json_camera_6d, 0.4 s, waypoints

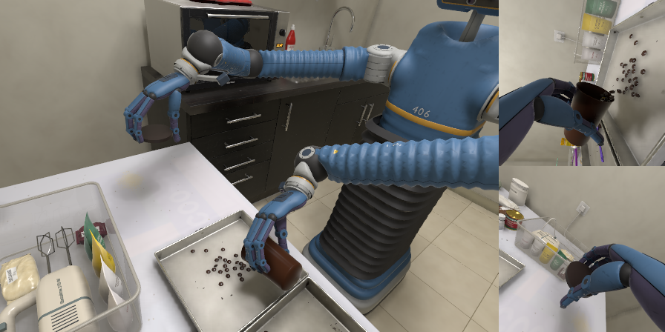R -211 -73 642, -19 92 34, -75 10 -66, 80, tips 15 3 145, 23 96 142, 6 98 142, -11 95 137. L 51 201 557, -3 100 -8, 82 7 57, 72, tips 14 2 144, 23 -86 143, 5 -83 143, -10 -81 138. Camera 570, 10 -82 -57
{"right": {"position": [-0.211, -0.073, 0.642], "rotation": [0.640, 0.377, -0.669, -0.745, 0.095, -0.660], "gripper": 0.080, "thumb": [0.015, 0.003, 0.145], "index": [0.023, 0.096, 0.142], "middle": [0.006, 0.098, 0.142], "ring": [-0.011, 0.095, 0.137]}, "left": {"position": [0.051, 0.201, 0.557], "rotation": [-0.577, 0.042, 0.816, 0.816, 0.071, 0.574], "gripper": 0.072, "thumb": [0.014, 0.002, 0.144], "index": [0.023, -0.086, 0.143], "middle": [0.005, -0.083, 0.143], "ring": [-0.010, -0.081, 0.138]}}

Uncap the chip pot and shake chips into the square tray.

{"right": {"position": [-0.213, -0.073, 0.644], "rotation": [0.640, 0.377, -0.669, -0.746, 0.097, -0.659], "gripper": 0.065, "thumb": [0.016, 0.031, 0.147], "index": [0.022, 0.076, 0.141], "middle": [0.007, 0.085, 0.140], "ring": [-0.010, 0.092, 0.137]}, "left": {"position": [0.044, 0.206, 0.549], "rotation": [-0.577, 0.045, 0.816, 0.817, 0.067, 0.573], "gripper": 0.056, "thumb": [0.014, -0.019, 0.147], "index": [0.022, -0.073, 0.140], "middle": [0.005, -0.069, 0.139], "ring": [-0.010, -0.078, 0.138]}}
